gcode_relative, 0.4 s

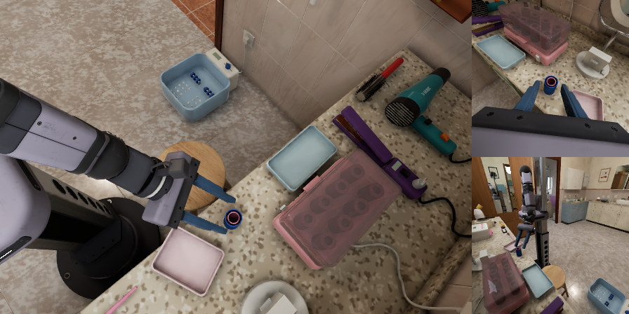R 321 409 66, 60 40 -69, 56 -83 1, 56. Camera 371 327 637, -22 30 -93, 65 75 9

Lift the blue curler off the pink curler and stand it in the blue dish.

G91 G1 X20.3 Y14.0 Z-23.5 A-0.1 B0.0 C-0.2 S50.9
